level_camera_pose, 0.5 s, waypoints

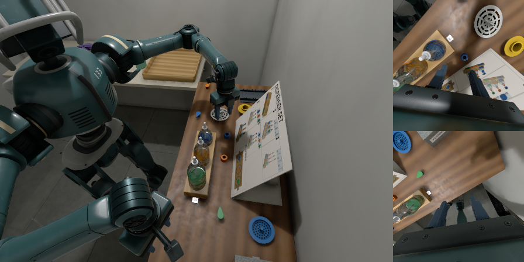R -119 519 125, 0 100 1, -49 1 -87, 52. L 83 605 613, -1 100 1, 88 0 47, 52. Base. Camera 1624, -4 76 65, 100 5 0
R470630281500600501451501413052 L521651403499600501588500547052 B500500500

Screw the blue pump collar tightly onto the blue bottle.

L527671406500600500512500599052
